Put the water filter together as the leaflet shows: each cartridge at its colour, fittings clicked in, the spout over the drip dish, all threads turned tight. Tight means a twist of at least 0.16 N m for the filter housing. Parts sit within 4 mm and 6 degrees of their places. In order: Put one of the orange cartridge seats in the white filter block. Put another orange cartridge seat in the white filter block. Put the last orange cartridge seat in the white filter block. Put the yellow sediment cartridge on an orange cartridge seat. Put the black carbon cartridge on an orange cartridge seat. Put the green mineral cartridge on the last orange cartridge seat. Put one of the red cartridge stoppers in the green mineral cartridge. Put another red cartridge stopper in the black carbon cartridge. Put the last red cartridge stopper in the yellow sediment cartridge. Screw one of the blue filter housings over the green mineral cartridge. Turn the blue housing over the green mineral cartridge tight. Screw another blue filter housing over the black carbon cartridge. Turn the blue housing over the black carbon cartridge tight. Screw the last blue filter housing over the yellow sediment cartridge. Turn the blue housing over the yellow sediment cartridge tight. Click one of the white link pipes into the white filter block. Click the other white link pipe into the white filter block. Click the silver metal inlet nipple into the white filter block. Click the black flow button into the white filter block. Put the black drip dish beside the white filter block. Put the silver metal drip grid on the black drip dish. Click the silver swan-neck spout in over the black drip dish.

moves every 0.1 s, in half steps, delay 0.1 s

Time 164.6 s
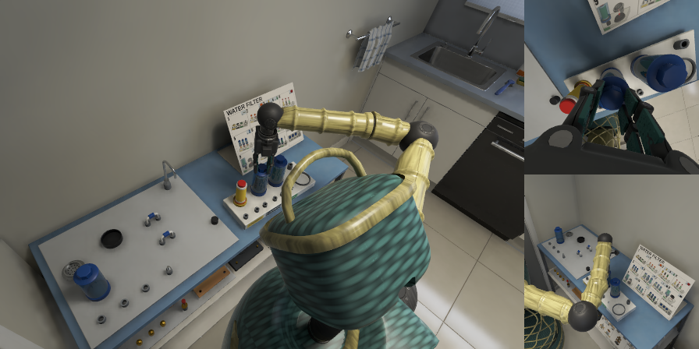C546 R524696447500600499600500492035e643637432

R494500504502594500514
R494500504502558500500
hold
hold
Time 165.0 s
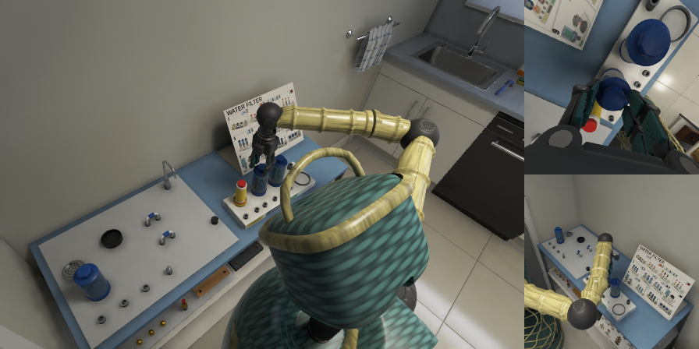C546 R523697448500600499581500442050e643634431

R500500498502490500500e498508502
R500498498500452500500
R500496500500414500500
R500498500500400500500e498510502
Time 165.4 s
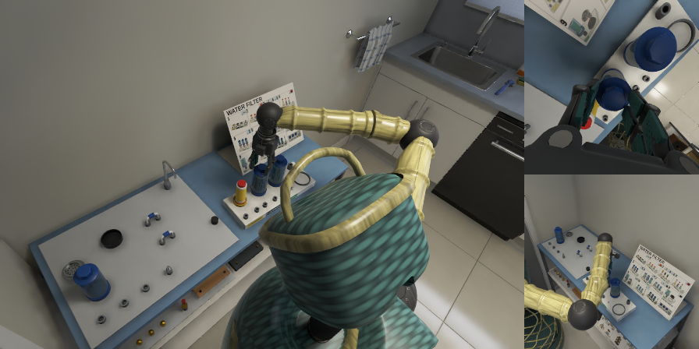C546 R523696448500600500593500464049e643635431

R500500498500398500500
R500500500500398500500
R498498500500398500500e500510502
R498498498500398500500
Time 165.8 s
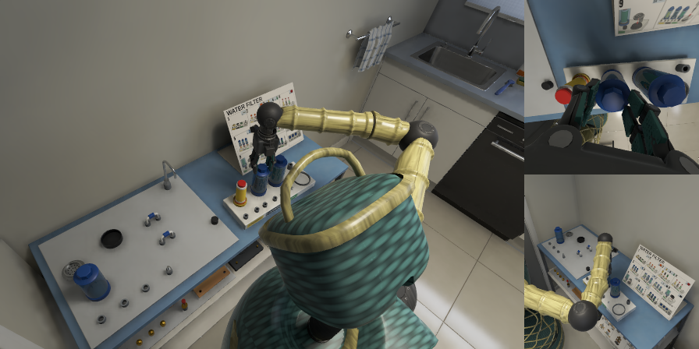C546 R523696448500600500592500540049e643637432

R500500500500396500500
R500500500500396500500e500510502
R500500500500398500500
R500500500500398500500
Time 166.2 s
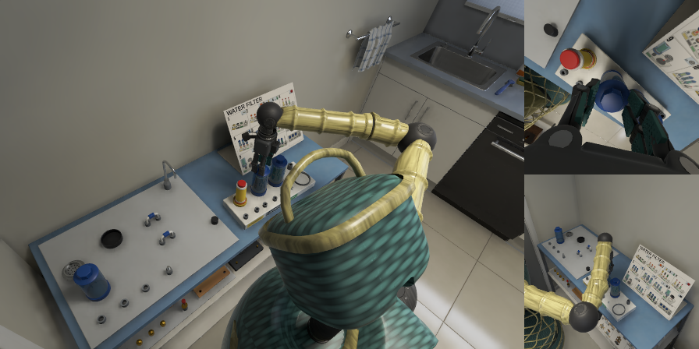C546 R523696448500600500536500593049e643639432

R500498498500398500500e498512502
R498500498500398500500
R498502500500400500500
R500500500500402500500
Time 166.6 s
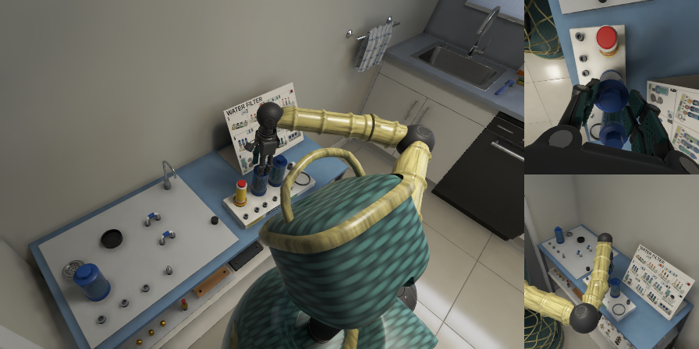C546 R523696448500600500460500592049e643641432

R500498498500402500500e498512502
R500498498500402500500
R500500500500402500500
R500500500500404498500
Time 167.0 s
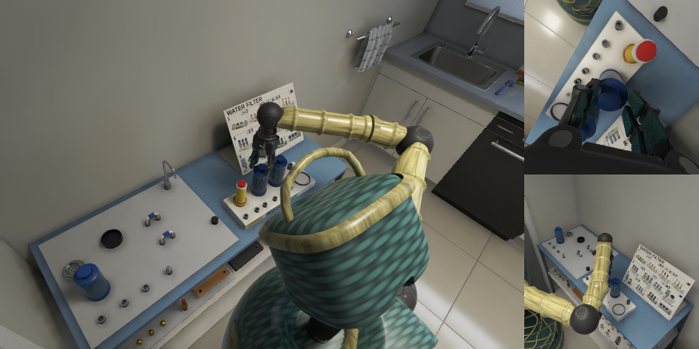C546 R523696448499600500408500539049e643642432

R498500500500402498500e500506502
R498500500500402500500
R500500500500402500500e498512502
R500498498500402500500
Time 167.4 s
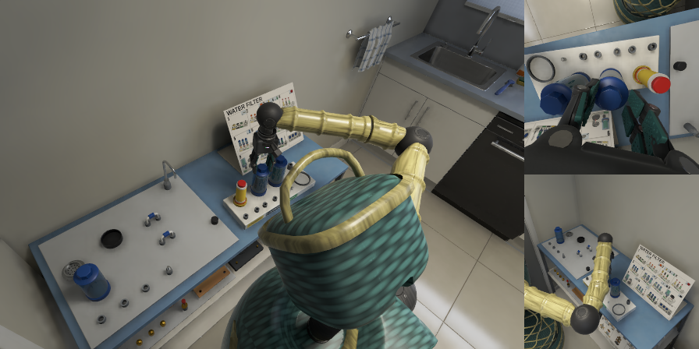C546 R523696448500600500406500466049e643643433

R498500498500402500500
R498502500500402500500e498510502
R500502500500418500500
R500502500500456500500
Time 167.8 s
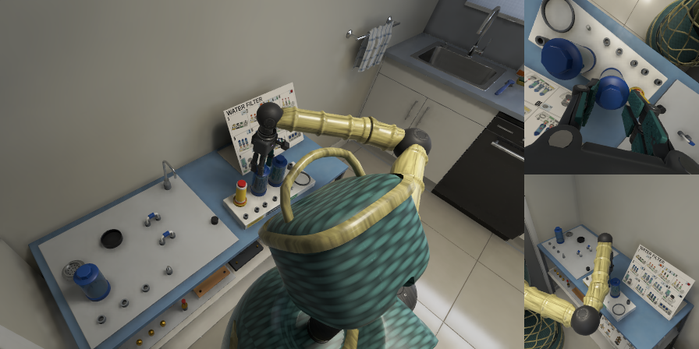C546 R523697448500600500453500412049e643645433

hold
hold
R498498498500500500472
hold
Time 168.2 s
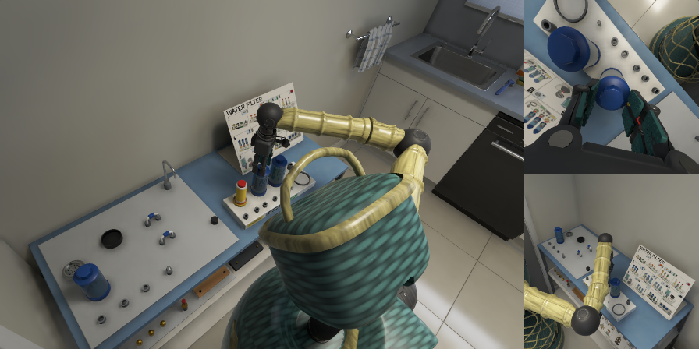C546 R523697448500600500464500407049e643646433

hold
R500500498
hold
hold
R500500498500542500500
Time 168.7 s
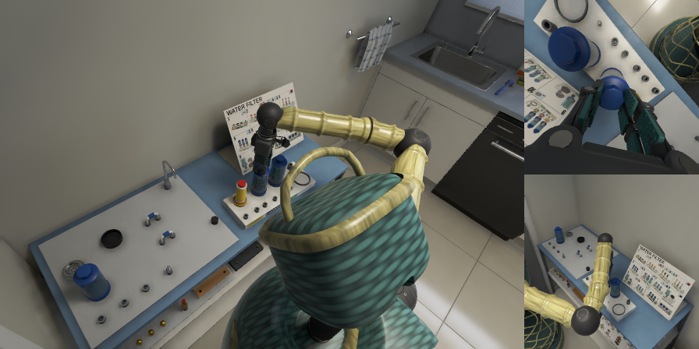C546 R523697448500600500464500407036e643646433

R500500498500584500500
R498500496500598500500e498496500
R498500496500600500500
R498500496500600500500
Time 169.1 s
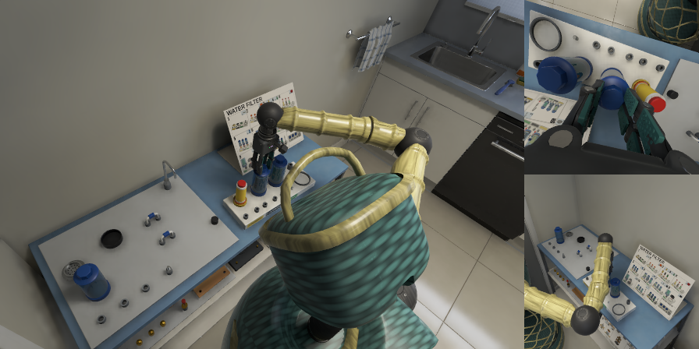C546 R523697448500600500418500443036e643645433

R496500494500598500500e498494500
R496500494500598500500
R496500494500598500500e500498500
R494500494500600500500
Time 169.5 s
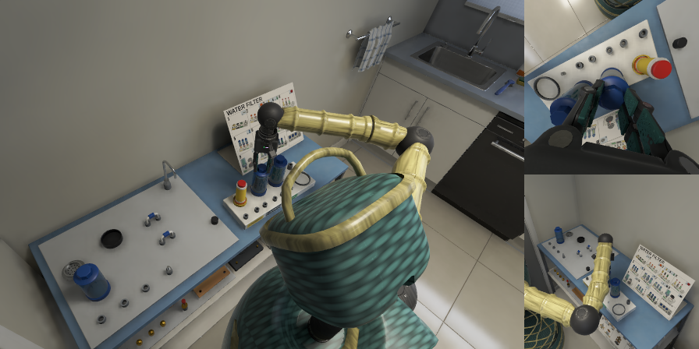C546 R524697448500600500401500514036e643643432

R492500494500600500500
R492500494500600500500e496496502
R490502494500598502500e496500502
R490502496500598502500e500494500
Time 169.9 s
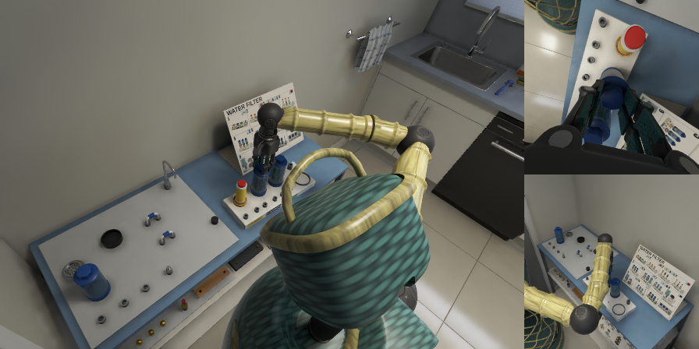C546 R524697448501600501438500578036e643642432

R490502496500600502500e498492500
R488502498500600504500e498496500
R488502498500600504500e498496500
R488502500502598504500e498498500
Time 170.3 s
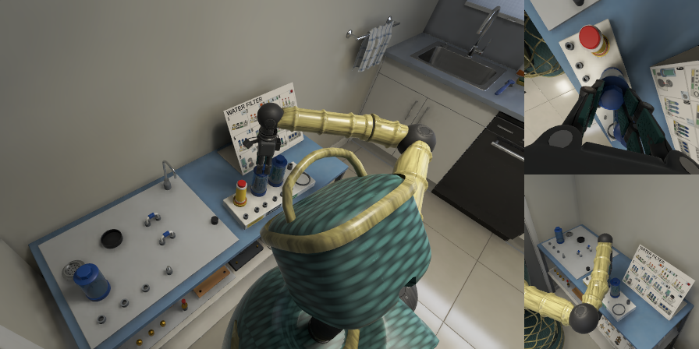C546 R524697448501600500508500600036e643640432

R488502500502600502500e498494500
R488502502502602502500e498492500
R488502502504602502500e498494500
R490502504504604502500e496494500
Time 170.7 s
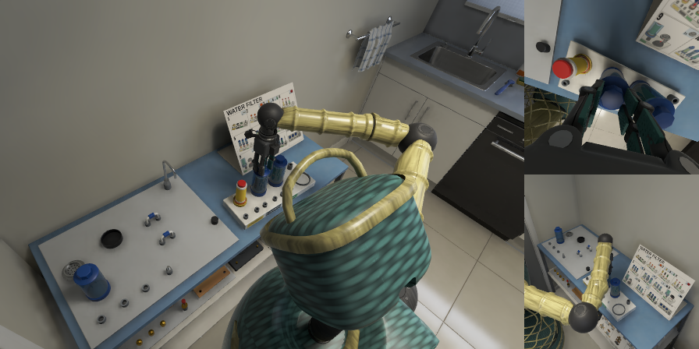C546 R524697447501600499575500567036e643639432

R490502504504604500500e498492500
R490502504504604500500e498490500
R492502504504604500500e496490500
R492502506502604500500e496488500
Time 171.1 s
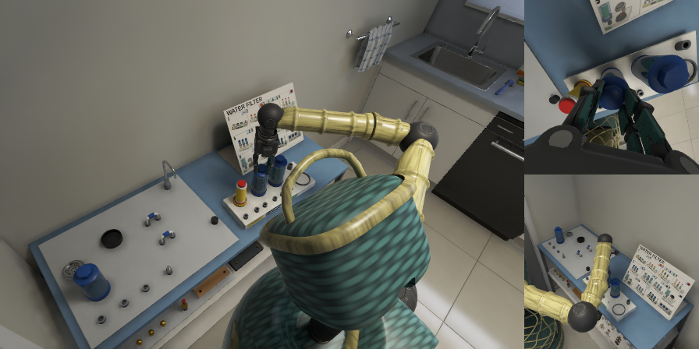C546 R524697447500600499600500494036e643637431

R494502506502596500514e496490500
R494502504502560498500
R496500502
hold
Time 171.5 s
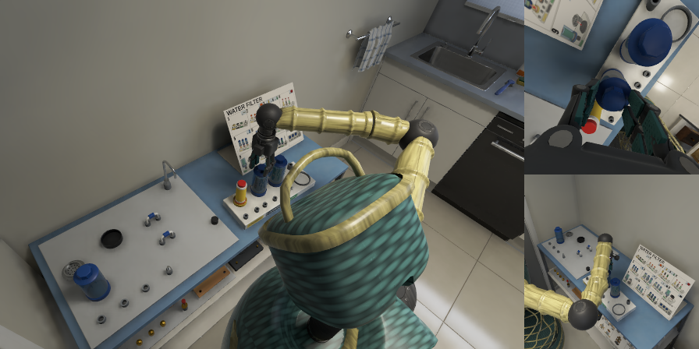C546 R523698448500600500581500442050e643635432

R500498498500494500500
R500498498500456500500
R500498500500416500500e504508500
R500496500500400500500
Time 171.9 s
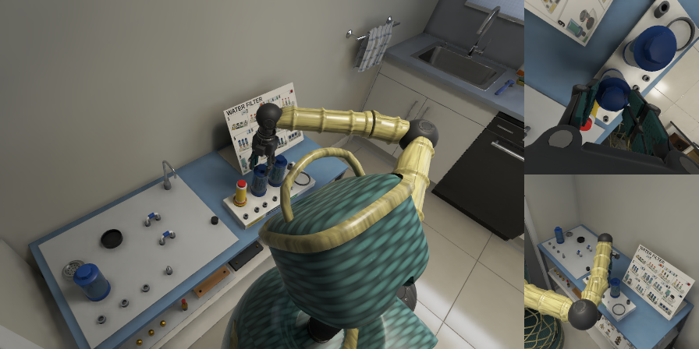C546 R523697448500600500592500462050e643635431

R500498500500398500500e502514502
R498500500500398500500
R498500498500398500500
R498500498500398500500
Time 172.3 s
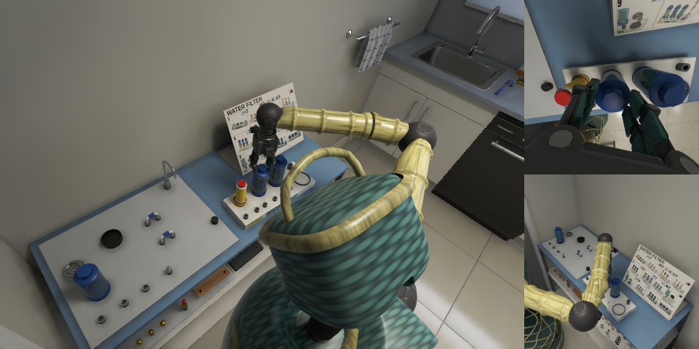C546 R523697448500600500592500538050e643638432

R500500500500398500500e500514502
R500500500498398500500
R500500500498396500500
R500498498500398500500e502506500
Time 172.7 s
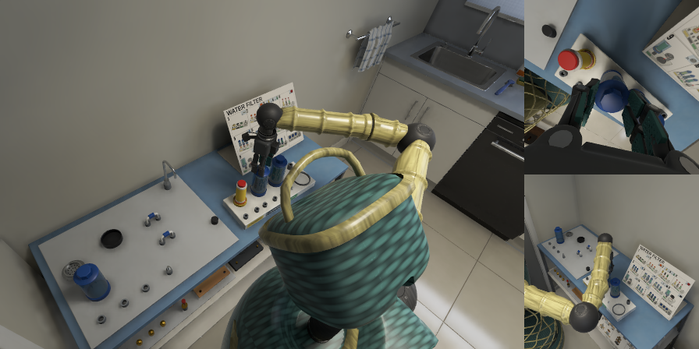C546 R523697448500600500538500592050e643639432

R500498498500402500500
R500500500500402500500
R498500500500402500500e500510502
R498500498500402500500
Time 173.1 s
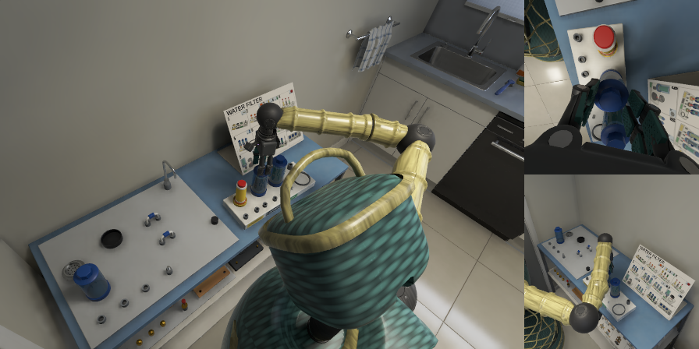C546 R523697448500600500463500593050e643640432

R500500500500402500500
R500498500500402500500e498512502
R498498500500402500500
R500502500500402500500
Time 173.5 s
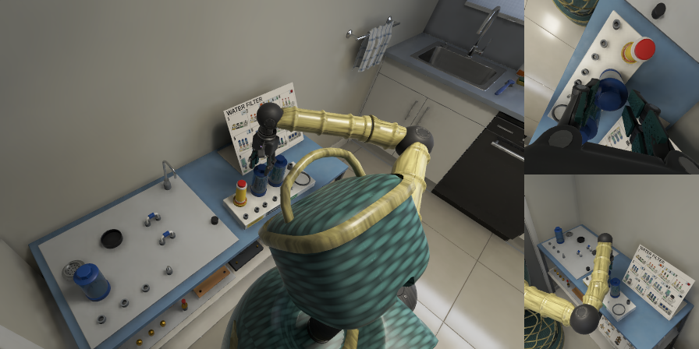C546 R523697448500600500410500543050e643643432

R500500500500402500500
R500498498500402500500e496508502
R498498498500402500500
R498500500500402500500
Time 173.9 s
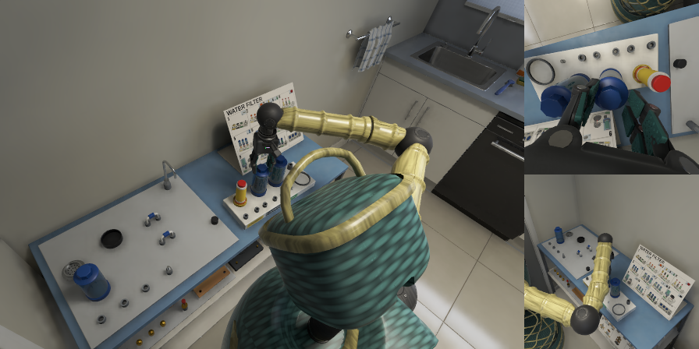C546 R523697448500600500405500469050e643644433

R500502500500402500500e496510502
R500502498500404500500
R500502498500412500500
R498500500502446500500
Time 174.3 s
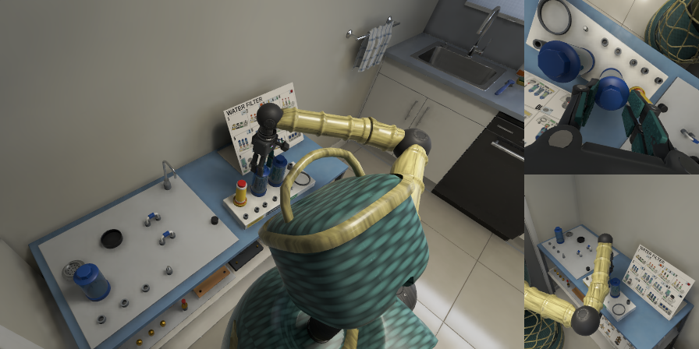C546 R523697448500600499450499413050e643646433

hold
hold
R500498498500500500472
hold
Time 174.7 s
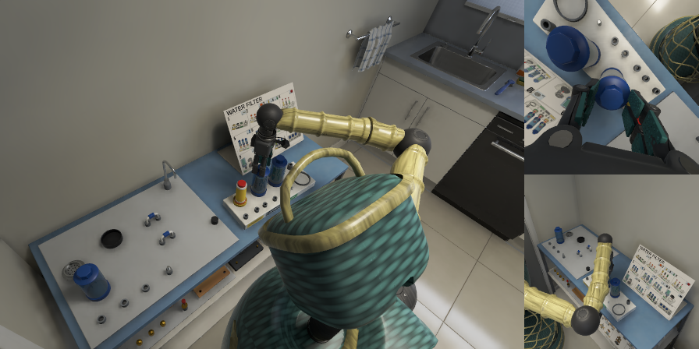C546 R523697448500600500464500407050e643646433

hold
hold
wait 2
R498500498500544500500e500500500
R498500498500588500500
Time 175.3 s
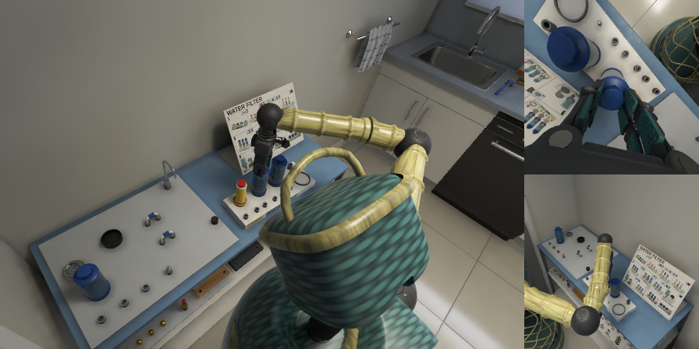C546 R523697448500600500464500407035e643645433

R498500498500602500500e500496500
R498500496500602500500
R498500496500602500500
R496500496500602500500e502498500
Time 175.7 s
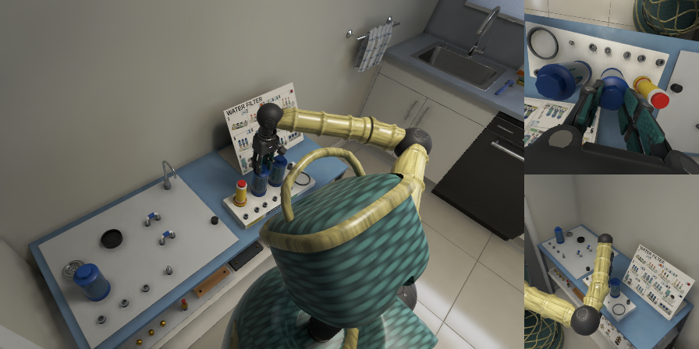C546 R523697448500600500412500453035e643644433

R496500494500602500500
R494500494500602500500
R494500494500602500500e500494500
R494500494500602502500
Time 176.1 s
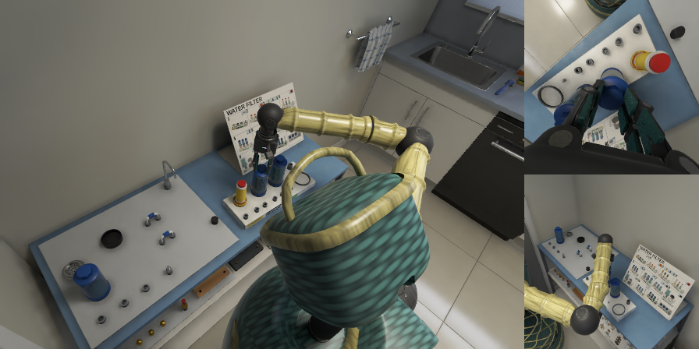C546 R524697448500600501404500528035e643643432

R492500496500602502500
R492500496500602502500e500496500
R490500496500604502500e496502502
R490500496500602502500e500496500
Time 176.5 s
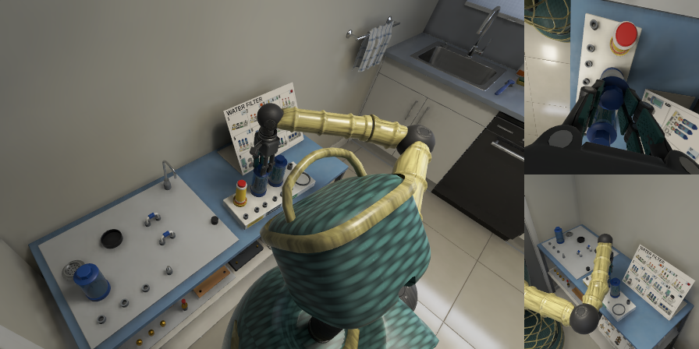C546 R524697448501600500451500587035e643641432

R490500498502602502500e500496500
R490500498502602502500
R490500500502602504500
R490502500504602502500
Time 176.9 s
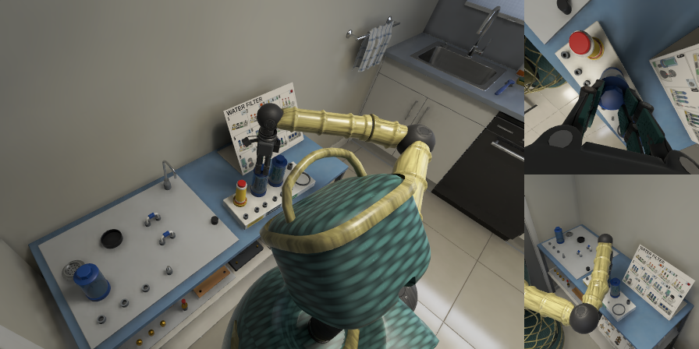C546 R524698447501600499526500597035e643640432

R490502502504602502500e498496500
R490502502504602502500e498498500
R490500504504596500500e494494502
R490500504502560500500
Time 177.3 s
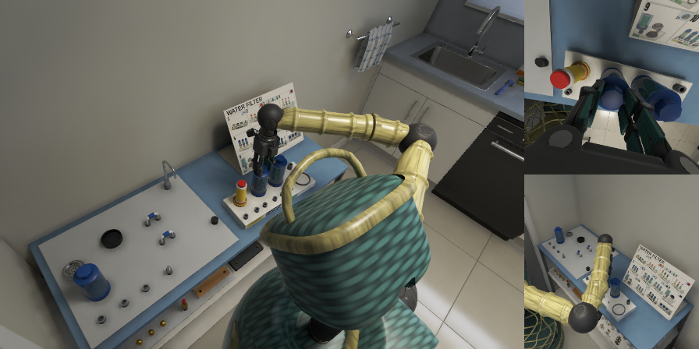C546 R524698447500600499586500551035e643639432

R492500504
hold
hold
R492500504504534500500
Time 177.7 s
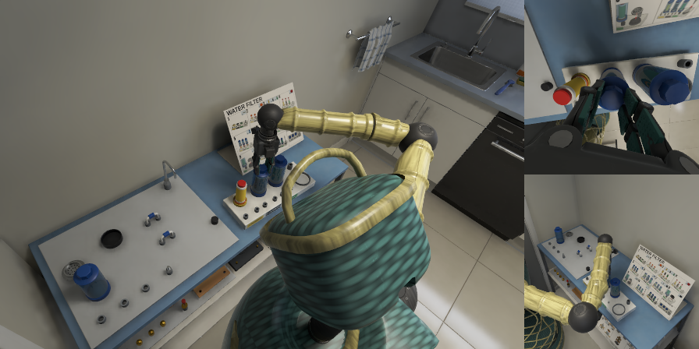C546 R524698447500600499596500527035e643638432

R492500504504562500500
R492500504502546500500
hold
hold
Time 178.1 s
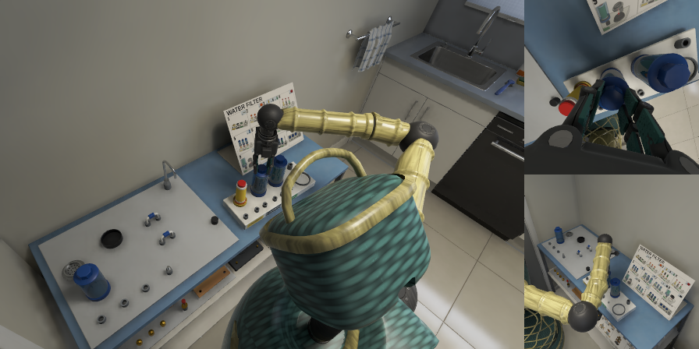C546 R524698447500600499600500499035e643637431

hold
R498500500500500500500
hold
hold
hold
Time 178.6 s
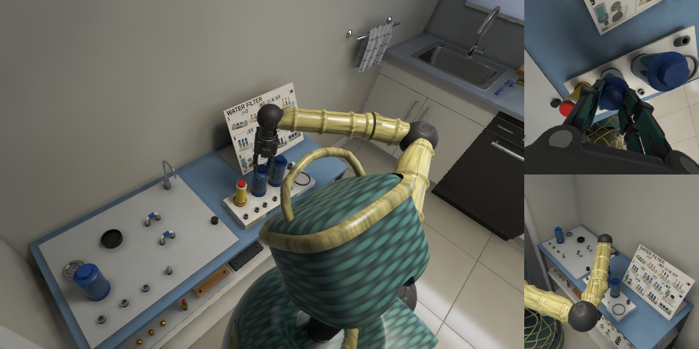C546 R524698447500600499600500498035e643637431

R498500500
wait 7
R500500500500500500516
hold
hold
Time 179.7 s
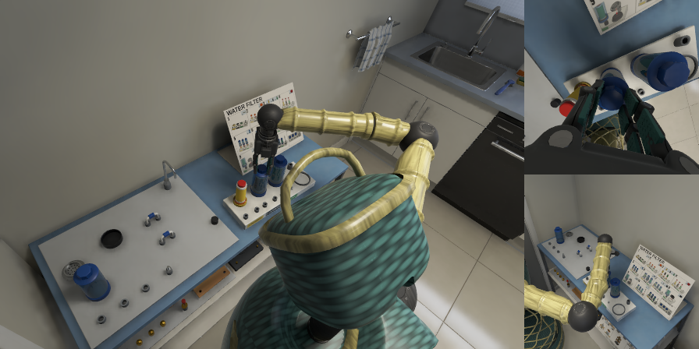C546 R524698447500600499600500498043e644637431

hold
R498498498
R496486500502502500500
R492470502
R488454496500496500500
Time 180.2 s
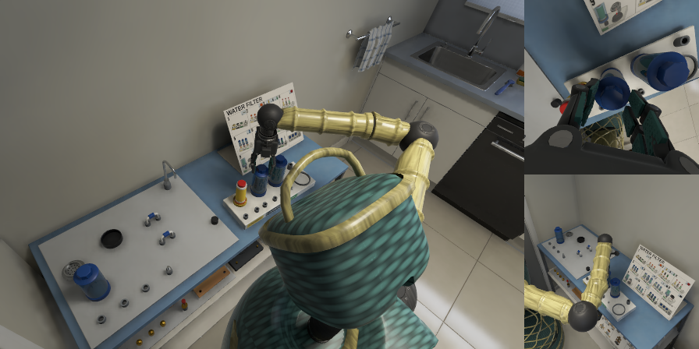C546 R524697447500600500600500498051e643636431

R480444485500488500500
R463440467500480500500
R443444450500470500500e448472517
R428460440500466500500e431476522
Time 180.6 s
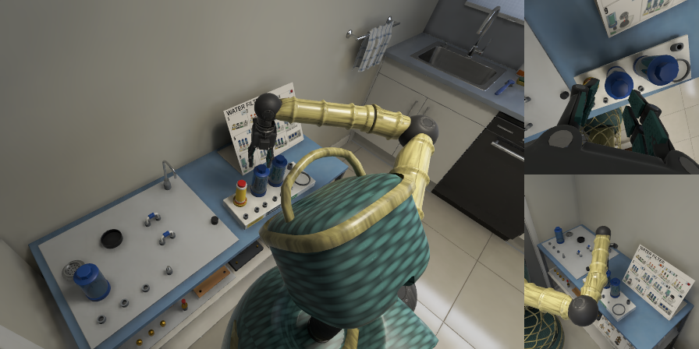C546 R519685444500600500600500506051e639631432

R424476436500466498500e421478524
R422488434500466500500
R420496432500464500500
R422500434500464500500
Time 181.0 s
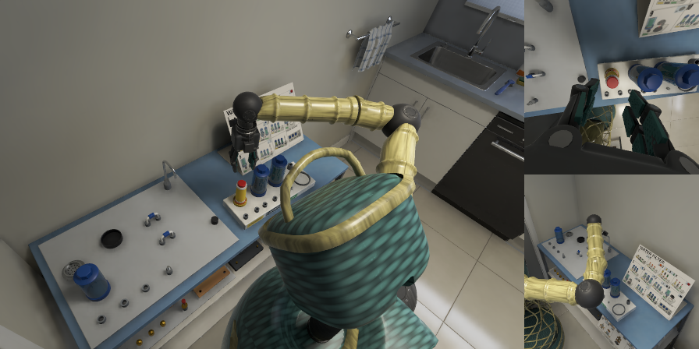C546 R502679430500600500595500532051e623625437

R420504434498466500500e412494518
R420506434498466502500e408500516
R420506434500466502500e408498512
R420506432500466502500e404498507
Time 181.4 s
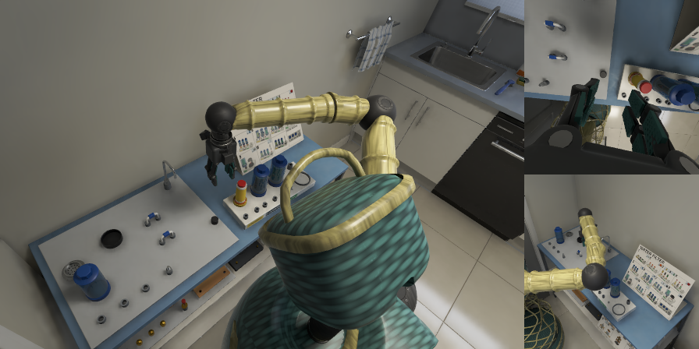C546 R485679415501600500583500556051e603623441

R422506432500466500500
R422506434500466500500
R420506434498464502500e402502495
R420506432498464502500e402508493
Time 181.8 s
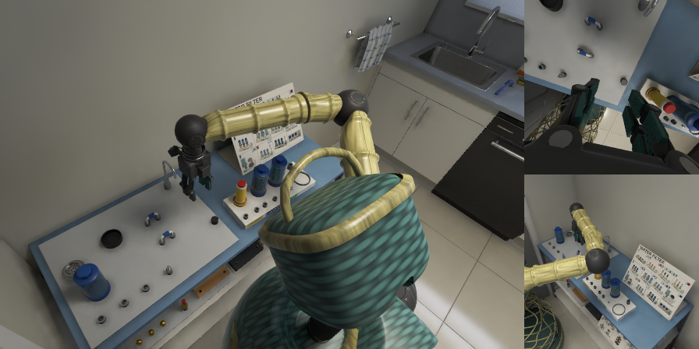C546 R467681400501600501565499576051e580621441

R422506434500466502500e400506487
R422506432500466500500e400504483
R422506432500466500500e399506477
R420506432500466502500
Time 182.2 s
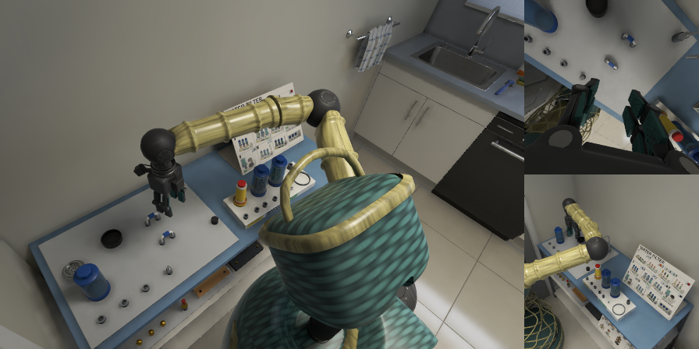C546 R449682385501600500542500591051e558622438

R420506434500466502500
R422506434500466502500
R422508432500466502500e407516464
R422508434500466500500
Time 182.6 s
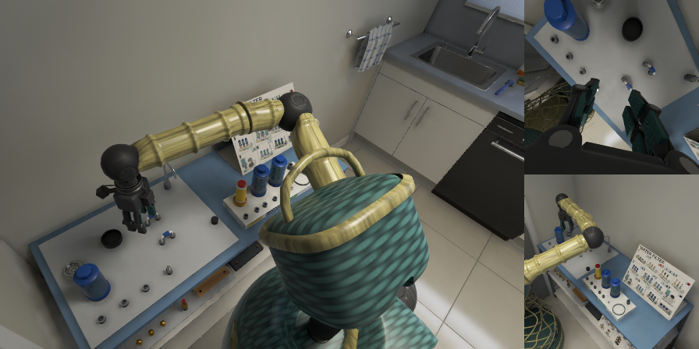C546 R432683370500600500517500599051e536623431

R420510436500466500500
R420512434498466502500
R422514434498466502500
R432518442500468502500
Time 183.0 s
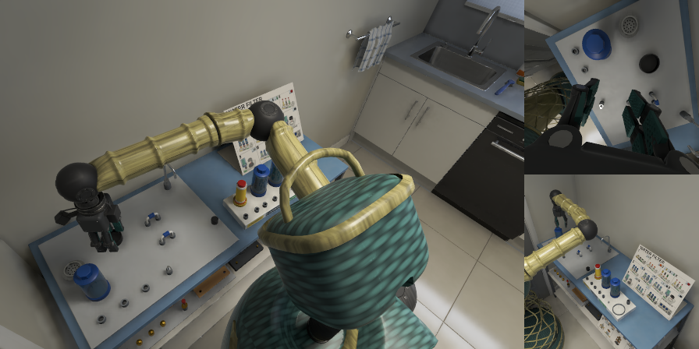C546 R414686355501600500490500600051e515626421

R443520450500474502500e441524460
R457520463500482502500
R469522475
R482520488500498502500
